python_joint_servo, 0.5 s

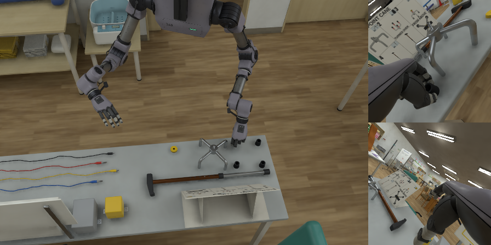R joints 18 20 104 73 -68 -44, 579 -191 318, 33 47 -82, 47 67 58, 96, tips 15 -12 123, 26 105 124, 5 106 125, -16 106 122, -40 102 103. L joints -23 21 101 15 -41 9, 348 387 30, -1 0 -100, -100 -3 1, 19, tips 15 -28 124, 22 -63 125, 5 -63 125, -11 -40 63, -27 -37 57. Torso joints 538. Base. Camera 1419 378 1669, -56 -15 -82, -28 96 1
right.servo_j([0.321, 0.346, 1.810, 1.280, -1.193, -0.775])
right.gripper.move(0.096)
right.move_thumb(0.015, -0.012, 0.123)
right.move_index(0.026, 0.105, 0.124)
right.move_middle(0.005, 0.106, 0.125)
right.move_ring(-0.016, 0.106, 0.122)
right.move_little(-0.040, 0.102, 0.103)
left.servo_j([-0.400, 0.371, 1.769, 0.254, -0.724, 0.154])
left.gripper.move(0.019)
left.move_thumb(0.015, -0.028, 0.124)
left.move_index(0.022, -0.063, 0.125)
left.move_middle(0.005, -0.063, 0.125)
left.move_ring(-0.011, -0.040, 0.063)
left.move_little(-0.027, -0.037, 0.057)
torso.move(0.538)
base.move(0.000, 0.000, 0.000)

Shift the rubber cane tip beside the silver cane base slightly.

left.servo_j([-0.399, 0.365, 1.772, 0.250, -0.728, 0.153])
left.gripper.move(0.002)
left.move_thumb(0.017, -0.044, 0.119)
left.move_index(0.021, -0.054, 0.123)
left.move_middle(0.005, -0.054, 0.122)
left.move_ring(-0.011, -0.041, 0.057)
left.move_little(-0.027, -0.038, 0.053)
